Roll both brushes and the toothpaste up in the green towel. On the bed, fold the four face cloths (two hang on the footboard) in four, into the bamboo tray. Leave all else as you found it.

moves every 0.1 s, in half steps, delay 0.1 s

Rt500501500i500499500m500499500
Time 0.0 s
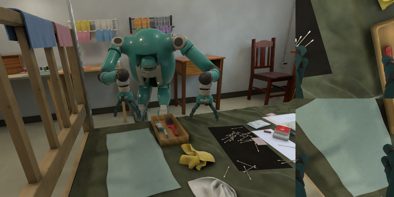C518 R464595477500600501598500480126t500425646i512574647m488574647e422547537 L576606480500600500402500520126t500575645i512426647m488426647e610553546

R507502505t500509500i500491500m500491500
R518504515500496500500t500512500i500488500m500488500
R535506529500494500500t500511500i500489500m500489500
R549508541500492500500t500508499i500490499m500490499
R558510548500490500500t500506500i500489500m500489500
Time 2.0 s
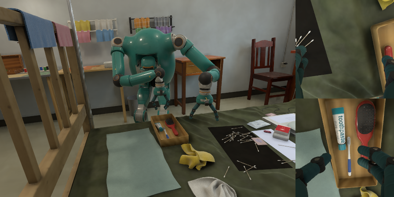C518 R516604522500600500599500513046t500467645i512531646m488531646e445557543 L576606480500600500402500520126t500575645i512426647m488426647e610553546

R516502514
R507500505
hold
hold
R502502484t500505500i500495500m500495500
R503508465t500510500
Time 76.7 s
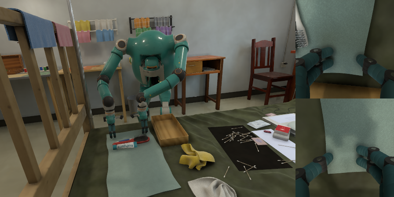C518 R431640503500600500523500403040t500471646i512528647m488528647e408561571 L483640514500600499478501597039t500529645i512472646m488472646e548552537

R500508500 L500512500
Lm500499501
R498508502i500501500m500501500 Lt500500501i500499501
hold
R498508502502500500500t500501499 Li500498501m500498501
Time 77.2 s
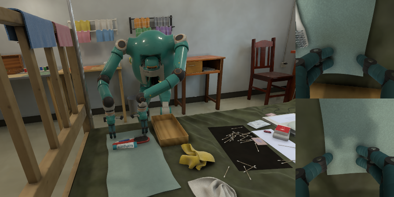C518 R431641503500600499523499403040t500471646i512528646m488527646e408561571 L483640514500600499478501597039t500529645i512473646m488473646e548552538

hold
hold
R500506500t500504500i500497500m500497500 L500508500t500496501i500503501m500503501
R500504500i500496500m500496500 L500504500t500495500i500504500m500504500
Lt500494500i500505500m500505500
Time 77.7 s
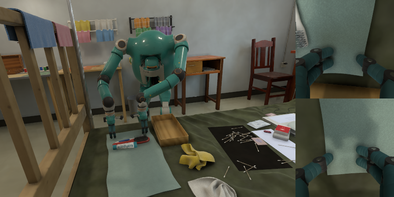C518 R432641503500600500523500403036t500473645i512526646m488526646e409561570 L483640514500600499478501598037t500528646i512473647m488473647e548552537

R498504502t500504500i500496500m500496500 Lt500493499i500506500m500505500
Rt500504500i500496500m500496500 Lm500505500
Rt500504500i500495500m500496500 Lt500494500i500506500m500505500
Rt500504500m500495500 Lt500494500i500507500m500506500
Rt500504500i500495500 Li500507499
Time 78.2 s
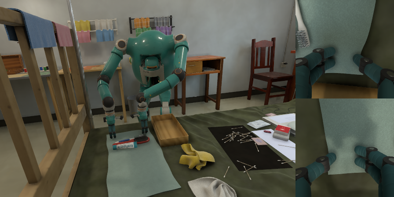C518 R432640502500600500523500403030t500477645i512524647m488525647e409561570 L483640513500600499478501597028t500522646i512476648m488476647e548552537

Rt500505500i500495500m500495500 Lt500493499i500508499m500507499
Rt500505500i500495500m500494500 Lt500496499i500502499m500507499
Rt500505500i500494500 Lt500498499i500502499m500502499
Rt500505500i500493499m500493499 Lt500487495i500510496m500511496
Rt500505500i500493499m500493499 Lt500476489i500519493m500520493
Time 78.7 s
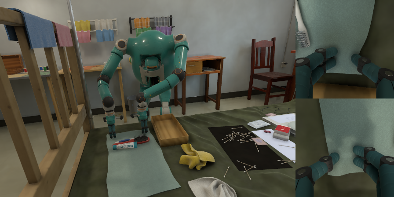C518 R432640502500600499523499403021t500483646i512521647m488522647e409561570 L483640513500600499478501598022t500519645i512481646m488478647e548552537

Rt500506500i500493499m500493499 Lt500469484i500524490m500526490
Rt500506499i500496499m500494499 Lt500477487
Rt500501499i500498499m500494499 Lt500482490i500519492m500517493
Rt500501499m500494500
Rm500495500 Lt500483490
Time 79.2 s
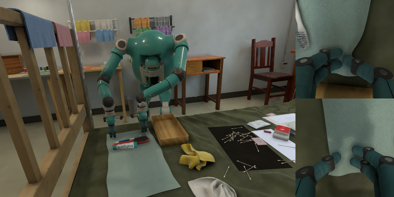C518 R431640503500600500522500403016t500485646i512520647m488516647e408561570 L483640513500600499478501598000t500505640i512488644m488489644e548552538

Ri500498500m500494500 Lt500482490i500519492
Rm500493499 Lm500517492
R499504504t500505498i500496499m500495498 L504504501
R499500504t500517493i500487495m500486494 L504502501
Rt500527486i500478491m500479490 L504502501
Rt500527484i500478490m500478489 Lt500481489i500520491m500517492
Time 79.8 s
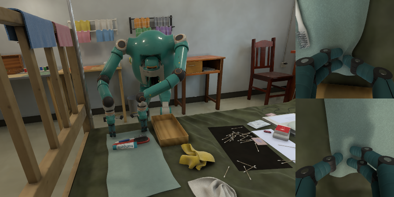C518 R431640503500600500523500403000t500497641i512509643m488505644e408561571 L483639513500600499478501598000t500505641i512489645m488489644e548552537

Rt500518489i500485494
Rt500515491m500484492 Lm500517492
Rt500492507i500504505m500502504
Rt500492507
Rt500495505i500501503
Rt500500502i500497501m500496501
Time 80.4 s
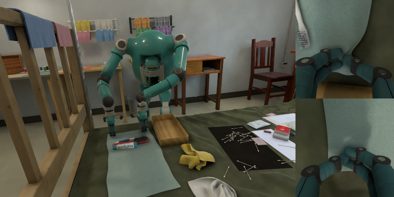C518 R431640503500600500523500403000t500496644i512508646m488504646e408561571 L483639513500600499478501598000t500505641i512489645m488490644e548552537

Rt500503501i500496500
R500496498i500495500
R500490498i500494500
R502488498t500502499i500495499m500496498
R502488498t500514492i500489494m500487493
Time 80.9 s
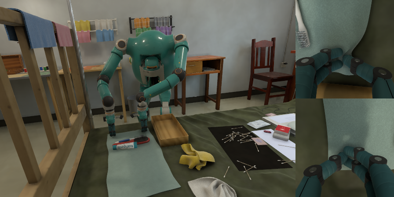C518 R431639503500600500523500403000t500496646i512505648m488503648e408561570 L483639513500600499478501598000t500505641i512489645m488490644e548552537

R500492498t500525485i500481489m500479488
Rt500530479i500477485m500475484
Rt500496500i500501500m500503499
Rt500493501i500502501m500504500
Ri500503501m500506501
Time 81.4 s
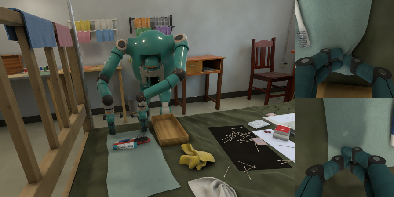C518 R431637503500600500523500403000t500501644i512502645m488499646e407560570 L483639513500600499478501598000t500505641i512489645m488490644e548552537

Rt500497501i500501500m500502501
Rt500490502i500507501m500509502
Rt500477503i500520502m500521502
Rt500467502i500526501m500526501
Rt500473500i500525500m500525500
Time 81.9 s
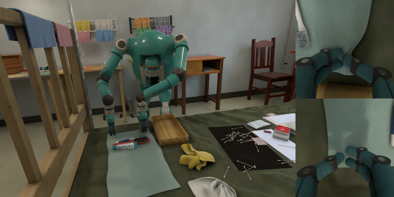C518 R431637503500600500523500403011t500485645i512514648m488513647e407560570 L483639513500600499478501598000t500505641i512489645m488490644e548552537

Rt500485499m500517500
Ri500508500m500510500
Rm500504500
Rt500500501
hold
Rt500502500i500499499m500499499
hold
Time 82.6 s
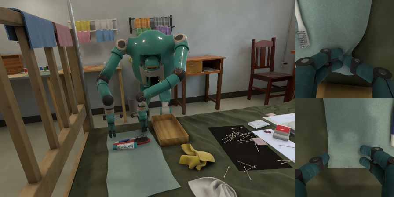C518 R431637503500600500523500403050t500466645i512533646m488532646e407560570 L483639513500600499478501598000t500505641i512489645m488490644e548552537

Rt500501500
hold
R500504500
R500510500
R500514500
R500514498
R500512498
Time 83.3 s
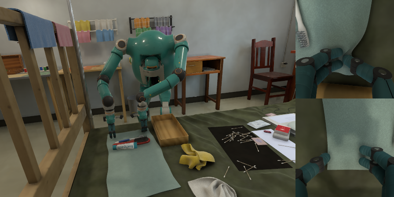C518 R431640502500600500522500403050t500466646i512533646m488532646e409561570 L483639513500600499478501598000t500505641i512489645m488490644e548552537

R502512500
Rm500501501
hold
Rm500502501
R500508502i500502501
Rt500504500i500498501m500498501
Rt500505500i500496501m500496501
Rt500505500
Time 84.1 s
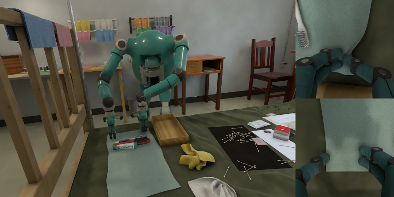C518 R431640502500600499522500403047t500466646i512531646m488531646e409561570 L483639514500600499478501598000t500505641i512489645m488490644e548552537

Rt500505500i500495500m500495500
Rt500506500i500495500m500494500
Rt500506500i500495500
Rt500506500i500495500
Rt500506500i500494500m500494500
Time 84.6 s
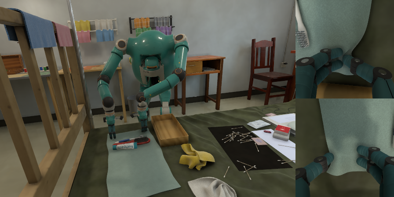C518 R432640502500600499523499403037t500474646i512528647m488528647e409561570 L483639513500600499478501598000t500505641i512489645m488490644e548552537

Rt500506500
Rt500506500i500494500m500494500
Rt500506499i500493499m500493499
Rt500506499m500498499
Rt500506499i500493499
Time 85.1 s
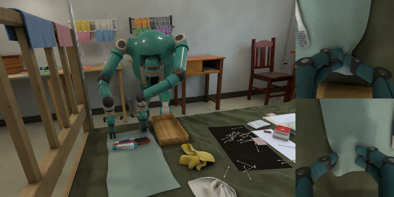C518 R432640501500600499523499403027t500481646i512526647m488526647e409561570 L483639513500600499478501598000t500505641i512489645m488490644e548552537

Rt500505500i500497499
Rt500504500i500498499
Rt500504500m500499500
Rt500505500i500499500
Ri500499500m500499500
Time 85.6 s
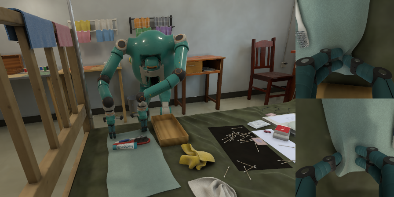C518 R432640502500600499523499403021t500488645i512526647m488526647e409561570 L483639514500600499478501598000t500505641i512489645m488490644e548552537

Rt500504500
Rt500504500
Rt500504500
Rt500504500
Rt500504500i500499500m500499500
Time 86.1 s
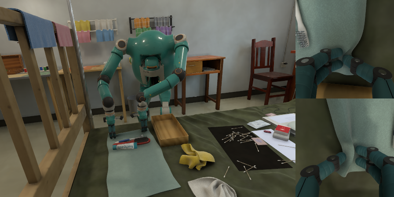C518 R432640502500600499523499403014t500495645i512526647m488526647e409561570 L483639513500600499478501598000t500505641i512489645m488490644e548552537

Rt500503499i500496499m500497499
Rt500513493i500486497m500487497
Rt500522485i500478493m500478493
Rt500524483i500475491m500475492
hold
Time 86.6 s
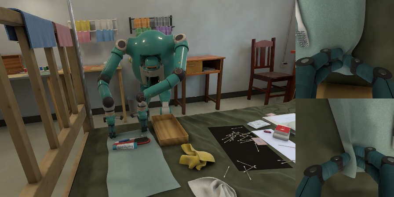C518 R432640502500600499523499403003t500502642i512520645m488524646e409561570 L483639514500600499478501598000t500505641i512489645m488490644e548552537

hold
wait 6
R497502507 L502500502
R497496508 L501496504
R497490508 L499490506m500517492
R496484511 L499488508i500521490m500517492
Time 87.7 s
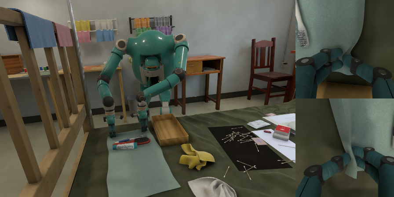C518 R432639503500600500523500403002t500502642i512519645m488523646e408561571 L483638514500600499478501598000t500505641i512488646m488490644e549552537

R496486513 L497490510
R496492513 L496494513t500481488m500517492
R498496514 L494496515
R496496517 L494496517
R495498519 L495498519t500487493m500513494
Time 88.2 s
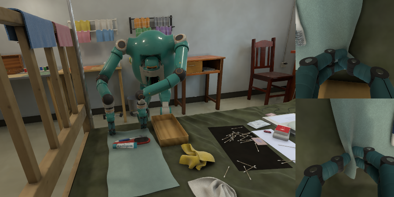C518 R431637506500600500523500403001t500502642i512519645m488523646e405561574 L482636518500600500478501597000t500498638i512497642m488496642e550552537

R493498521 L495498521
R493498523 L493498523t500509508i500497504m500496504
R494498525 L494498525t500509507m500497504
R494498525 L494500525t500506506i500499503m500499503
R494500517 L496500515t500502504i500503501m500503501
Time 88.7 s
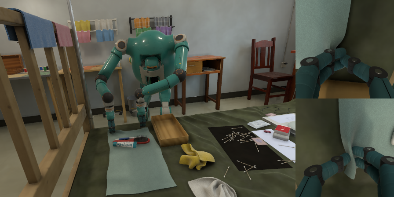C518 R429636513500600500523500403001t500502642i512519645m488523646e401561579 L480635524500600499478501597000t500503644i512493647m488493646e550554538

Lt500501501i500502500m500501500
Lt500496498i500505498m500505498
R500500500 Lt500501499i500502499m500502499
Lt500500499i500503499m500503499
Lt500499500i500503499
Lt500497499i500503499m500503499
Lt500499499i500501499m500501499
L503498495t500510501i500491501m500491501
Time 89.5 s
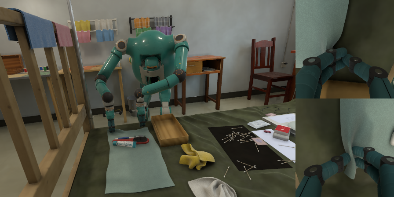C518 R429636513500600500523500403001t500502642i512519645m488523646e400561580 L480635525500600499478501598000t500504645i512496647m488495646e550554538

L505496491500502500500t500524502i500479501m500482501
L508494485t500528501i500476500m500476500
L509494480500502500500t500522499i500478499m500478499
L509496480500504500500
L507498481m500492500
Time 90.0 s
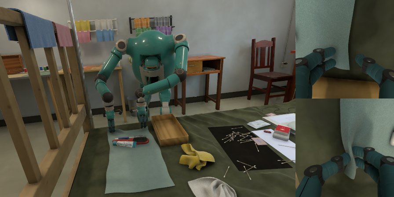C518 R429636513500600500523500403001t500502642i512519645m488523646e400561580 L482634521500600500479500598044t500532646i512471647m488471646e551553537

L507498481
L507500481502502500500
L509502480
L507504481
L508506483
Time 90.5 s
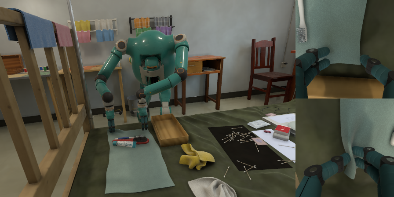C518 R429636513500600500523500403001t500502642i512519645m488523646e400561580 L484634516500600501481500598052t500535645i512466646m488466647e552552536

L506508487
L505506491
L501504494
hold
hold
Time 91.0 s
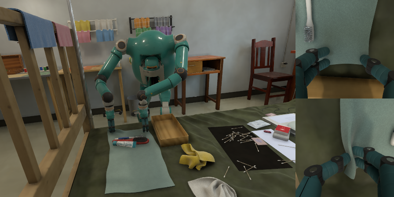C518 R429636513500600500523500403001t500502642i512519645m488523646e400561580 L485636513500600501481500598052t500535645i512466646m488466647e551552536

hold
L500504502
L499508504
L495514507
L493516507
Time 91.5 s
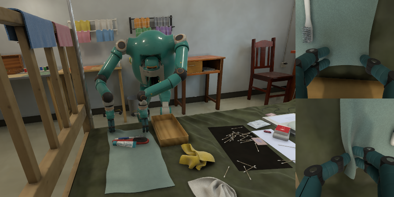C518 R429636513500600500523500403001t500502642i512519645m488523646e400561580 L485637513500600500481500598052t500535645i512466646m488466647e551552536

L491518509
L493516507
L495512505
L495510505
Lt500500501
